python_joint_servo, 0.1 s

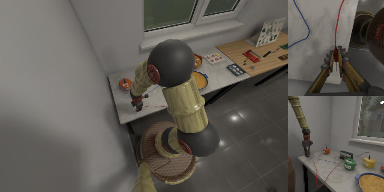R joints -13 -4 41 121 0 21 -85, 371 76 73, 0 0 -100, -99 -15 0, 10. Torso joints 273. Camera 37 166 888, 46 -20 -86, -39 -92 0
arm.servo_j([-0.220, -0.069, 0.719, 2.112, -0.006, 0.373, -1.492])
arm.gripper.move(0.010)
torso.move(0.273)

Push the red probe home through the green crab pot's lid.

arm.servo_j([-0.219, -0.089, 0.695, 2.118, -0.005, 0.417, -1.494])
arm.gripper.move(0.000)
